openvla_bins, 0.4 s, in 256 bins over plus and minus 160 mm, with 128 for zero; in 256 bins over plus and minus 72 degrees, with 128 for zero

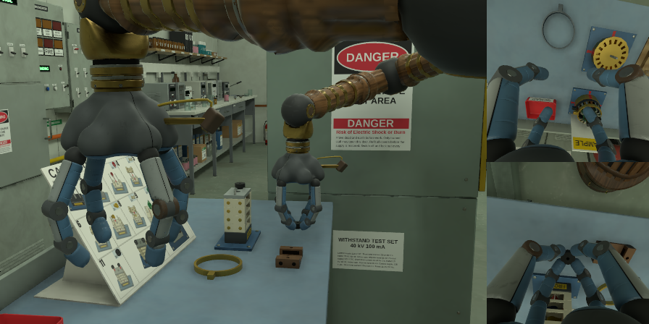R 137 152 1297, 2 98 17, -75 13 -65, 21, tips 0 -20 178, 20 0 178, 1 20 177, -20 0 178. L -142 94 623, 2 99 17, 68 11 -72, 99, tips 0 59 179, 60 0 179, 0 -59 179, -59 0 179. Camera 1274, -2 -99 -17

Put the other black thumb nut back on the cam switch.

123 84 121 126 71 118 8 128 128 128 128 128 128 128 128 128 128 128 128 128 128 128 128 128 128 130 128 128 128 128 128 128 128 128 128 128 128 128
